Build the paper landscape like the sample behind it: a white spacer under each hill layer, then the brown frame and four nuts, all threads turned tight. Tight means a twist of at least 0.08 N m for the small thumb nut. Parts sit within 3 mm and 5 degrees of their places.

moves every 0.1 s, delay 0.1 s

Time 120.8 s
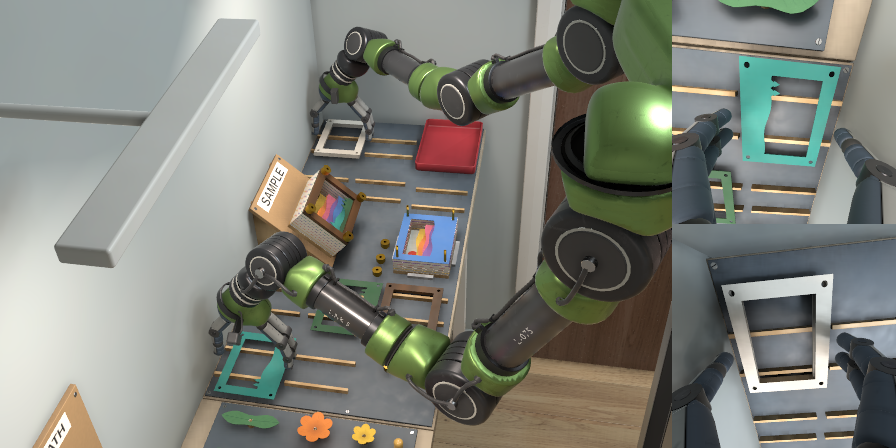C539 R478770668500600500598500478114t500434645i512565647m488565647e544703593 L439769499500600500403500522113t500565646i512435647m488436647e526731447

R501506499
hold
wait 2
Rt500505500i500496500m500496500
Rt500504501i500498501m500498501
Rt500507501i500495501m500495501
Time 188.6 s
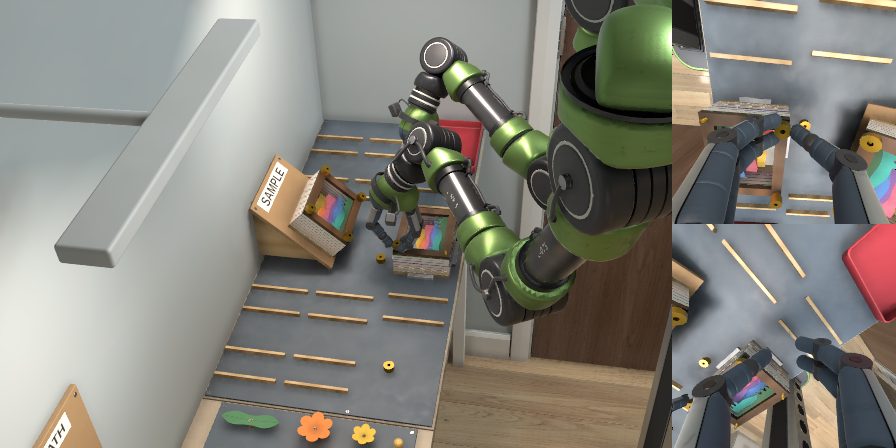C539 R518753602499600500574501567026t500478645i512521647m488521647e578719544 L504759555500600500403500522010t500515645i512488646m488488647e546708468

Lt500502500i500498500m500498500
Lt500503500i500497500m500497500
Lt500504500i500496500m500496500
Lt500502500
Li500497500m500496500
Li500498500
hold
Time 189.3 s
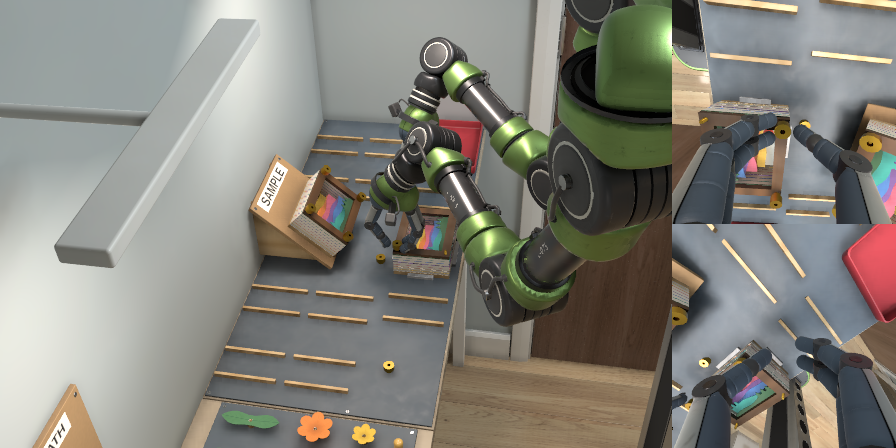C539 R518753602499600500574501567026t500478645i512521647m488521647e578719544 L504759555500600500403500522019t500519645i512483646m488483647e546708468

Li500499500
hold
Lt500501500i500499500
L501496499t500503500i500497500m500497500
L501490499i500497500
L501485494
L500483486
L500488471
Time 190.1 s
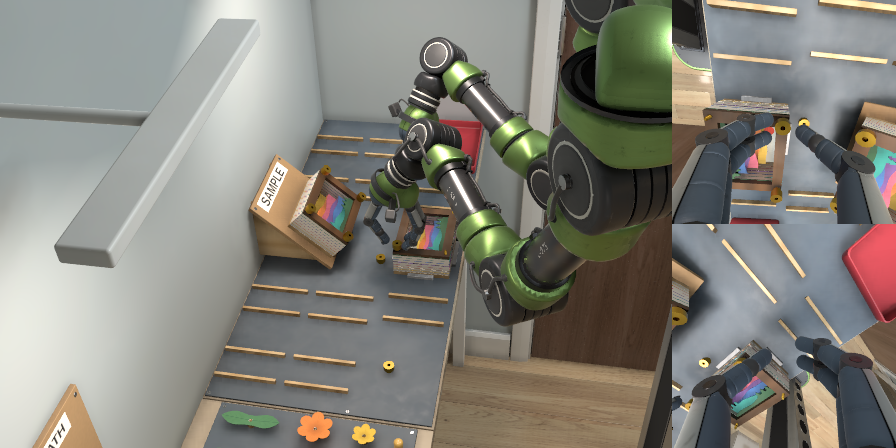C539 R518753602499600500574501567026t500478645i512521647m488521647e578719544 L504756555500600501403499522025t500522645i512480647m488479647e546708468

L500494457
R499499495 L499502444
R496499490 L498507437
R492499481500499500500 L497511434
R487500472500497500500 L496513434
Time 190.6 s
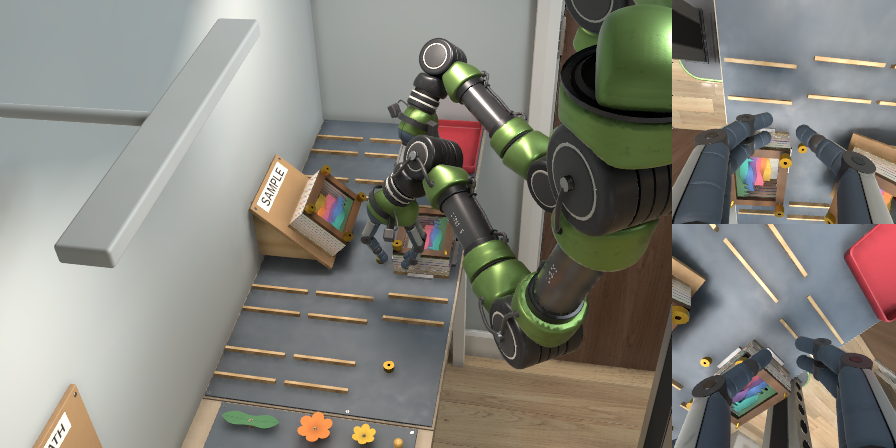C539 R518753600499600500574501567026t500478645i512521647m488521647e578719543 L503755536500600501403499522026t500522645i512479647m488479647e549715452

R484500466500492500500 L495516436
R483501464500485500500 L494517438
R483501464500480500500 L495517443
R483501465500478501500 L495515449
R483500465500479501500 L496513457
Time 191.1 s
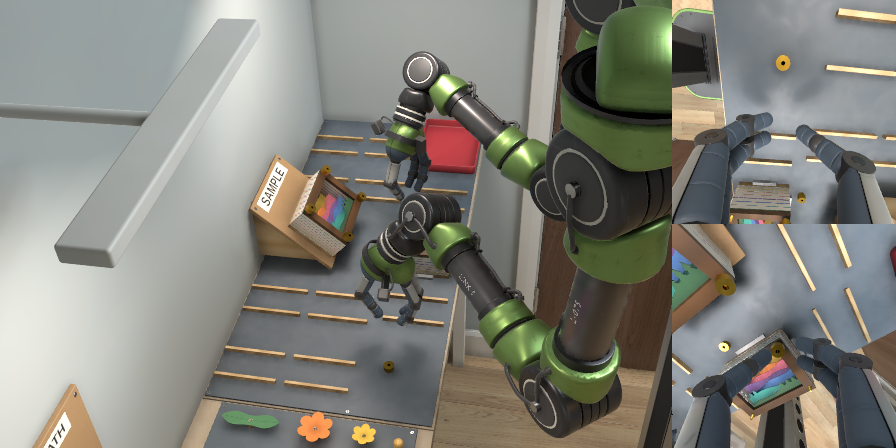C539 R510753587500600500563500578026t500478645i512521647m488521647e578719539 L499761508500600501403500522026t500522645i512479647m488479647e557720429

R483500465500481500500 L497510465
R483500465500484500500 L498507474
R483501465500487500500 L499505482
R485501467499488500500 L500502490
R486501469499488500500 L501501495
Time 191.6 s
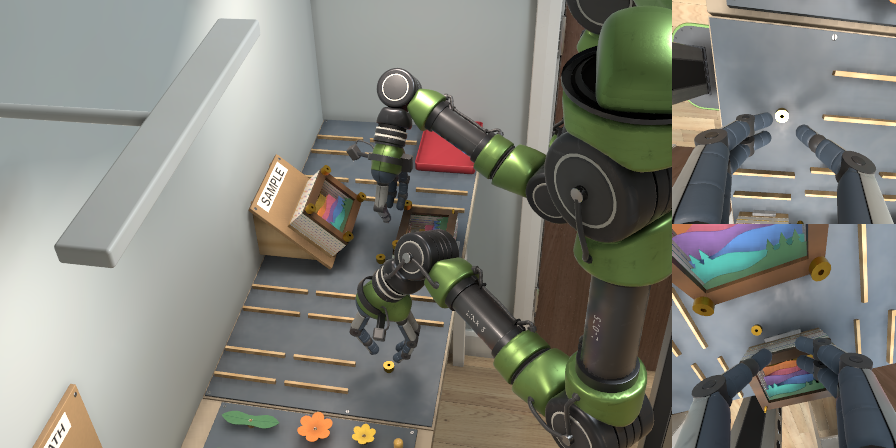C539 R501753572500600500539500592026t500478645i512521647m488521647e576719538 L496766493500600501403500522026t500522645i512479647m488479647e563720419

R489500476500490500500
R492499483500493501500
R496499490
hold
hold
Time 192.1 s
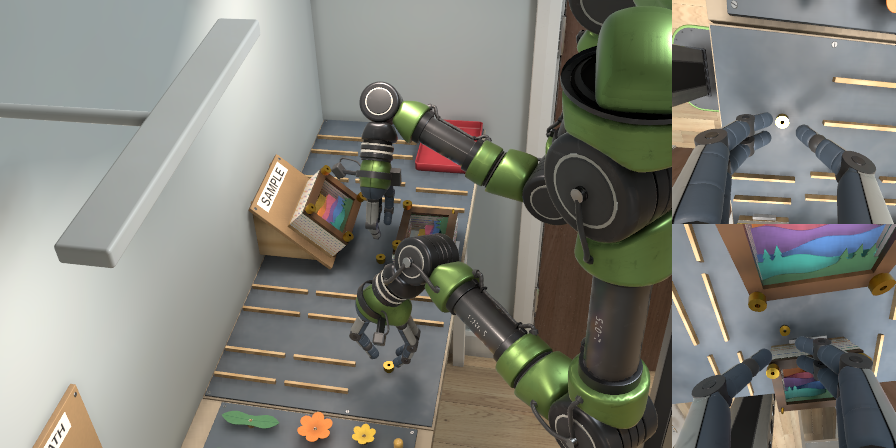C539 R496754562500600500526500597026t500478645i512521647m488521647e574719538 L496766492500600500403500522026t500522645i512479647m488479647e564720418

hold
hold
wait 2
R500505500500498500500
R500512501500496500500
R500522501500494500500
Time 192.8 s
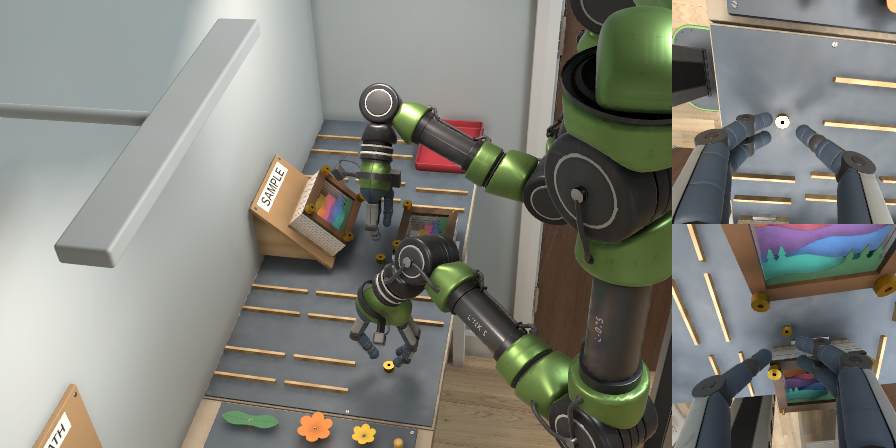C539 R496755562499600500525500597026t500478645i512521647m488521647e574719538 L497766492500600500403500522026t500522645i512479647m488479647e564720418

R501530500500493500500
R501534500500494500500
R501533500
R501527499
R501521499
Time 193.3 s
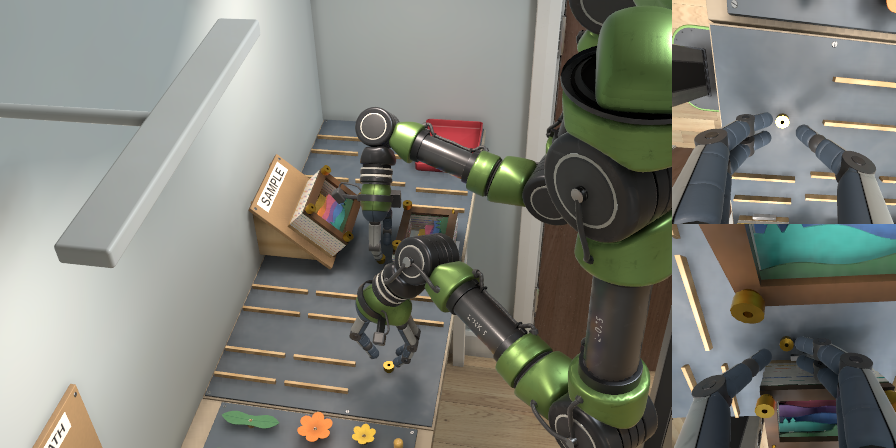C539 R496768562500600500517500599026t500478645i512521647m488521647e574719538 L496766492500600500403500522026t500522645i512479647m488479647e564720418

R501515499
R501509500
R501504500
hold
R501500499
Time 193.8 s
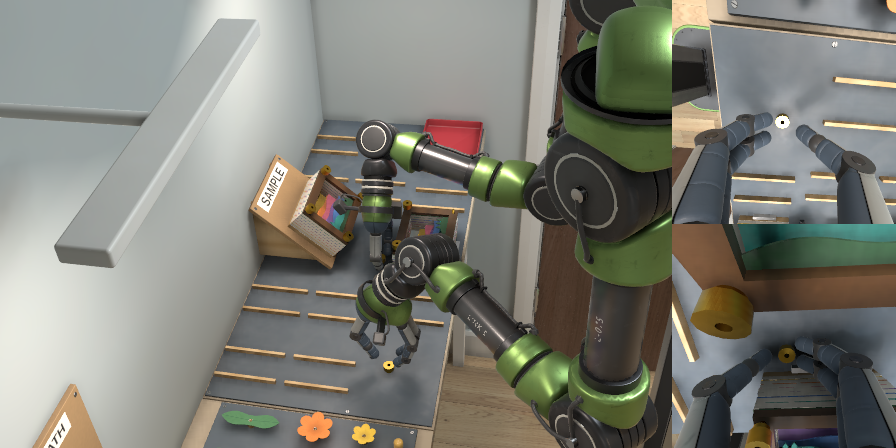C539 R496774562500600500517500599026t500478645i512521647m488521647e574719538 L496766492500600500403500522026t500522645i512479647m488479647e564720418

Rt500504500i500495500m500495500
Ri500494500m500494500
Rt500505500
Rt500505500i500494499m500494499
Rt500505500i500494499m500494499
Rt500505500i500494500m500494500
